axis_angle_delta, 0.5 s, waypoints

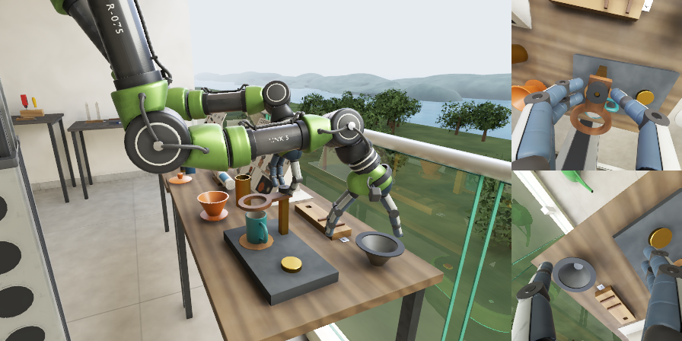R 518 -411 139, 0 1 -100, -74 68 1, 126, tips 0 -75 146, 12 74 146, -12 74 146. L 496 -173 176, 2 12 -99, -13 -98 -12, 39, tips 0 29 145, 12 -28 147, -12 -27 146. Base. Camera -18 -744 471, 56 77 -31, 80 -59 -1

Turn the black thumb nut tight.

right position: 0.0 0.0 0.0; rotation: -1.00 0.09 -0.01 0.1; thumb: 0.0 0.1 0.0; index: 0.0 0.0 0.0; middle: 0.0 -0.1 0.0
left position: -0.1 -0.1 0.0; rotation: -0.01 0.00 1.00 46.2; gripper: 4.0; thumb: 0.0 0.0 0.0; index: 0.0 0.0 0.0; middle: 0.0 0.0 0.0
base: 0.0 0.0 0.0
